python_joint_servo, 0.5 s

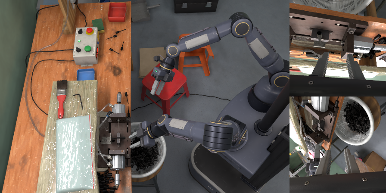R joints -31 57 13 70 22 46 37, 450 266 906, -15 72 -68, -27 -69 -67, 27. L joints 99 13 68 129 60 -35 113, 370 513 851, 47 56 -69, -77 64 -1, 37. Torso joints 395. Camera -73 817 2208, 36 -33 -87, -72 -69 -4
right.servo_j([-0.535, 0.998, 0.224, 1.219, 0.377, 0.811, 0.643])
right.gripper.move(0.027)
left.servo_j([1.731, 0.228, 1.194, 2.244, 1.041, -0.607, 1.968])
left.gripper.move(0.037)
torso.move(0.395)

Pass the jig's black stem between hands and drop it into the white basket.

right.servo_j([-0.590, 1.105, 0.232, 1.080, 0.329, 0.837, 0.579])
left.servo_j([1.544, 0.444, 1.119, 2.248, 0.879, -0.794, 1.970])
